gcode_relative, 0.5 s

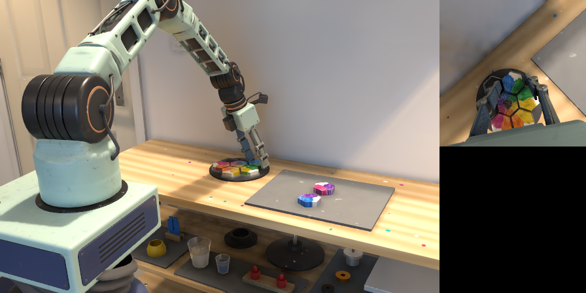R 721 -47 39, 30 -19 -94, -56 -83 0, 64. Camera -521 -522 531, 85 41 -32, 42 -91 -5

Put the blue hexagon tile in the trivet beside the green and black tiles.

G91 G1 X-5.1 Y-4.8 Z17.1 A0.0 B0.0 C-0.5 S63.7
